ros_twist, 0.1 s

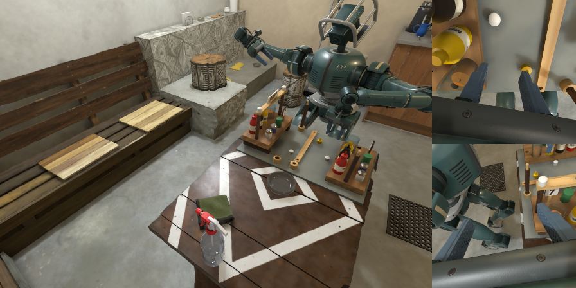R 325 -257 340, -25 79 -57, 95 30 0, 92. L 416 219 130, -10 -4 -99, -6 -100 5, 46. Base. Camera 1406 485 784, -52 -58 -63, -73 68 -3

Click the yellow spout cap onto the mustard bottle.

right_twist: {linear: {x: 0.000, y: 0.000, z: 0.000}, angular: {x: 0.00, y: 0.00, z: 0.00}}
right_gripper: {position: 0.092}
left_twist: {linear: {x: -0.043, y: -0.054, z: -0.048}, angular: {x: -0.03, y: -0.08, z: -0.71}}
left_gripper: {position: 0.046}
cmd_vel: {linear: {x: 0.000, y: 0.000}, angular: {z: 0.00}}
